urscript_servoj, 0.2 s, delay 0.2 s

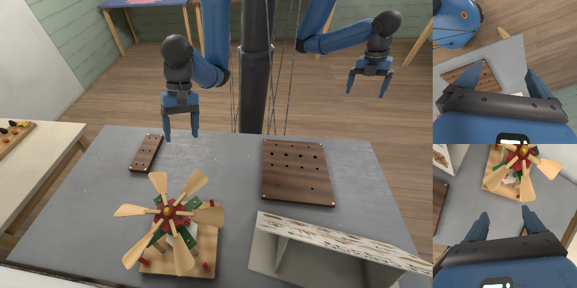R joints 30 3 133 2 -113 137, 419 -405 299, 35 -17 -92, 20 -95 25, 71. L joints 17 -20 143 0 -112 -66, 310 287 233, 19 6 -98, 73 66 18, 94. Torso joints 818. Base. Camera 845 -347 721, -65 6 -76, 19 98 -8
servoj([0.5241, 0.0482, 2.3284, 0.0266, -1.9751, 2.3860]) # right
rq_move(63) # right
servoj([0.2987, -0.3469, 2.5008, -0.0027, -1.9578, -1.1462]) # left
rq_move(0) # left
set_torso([0.818])
set_base([0.000, 0.000, 0.0000])

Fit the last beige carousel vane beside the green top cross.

servoj([0.5240, -0.1452, 2.5147, 0.0265, -1.9736, 2.3869]) # right
rq_move(1) # right
servoj([0.2959, -0.3450, 2.4991, -0.0033, -1.9582, -1.1438]) # left
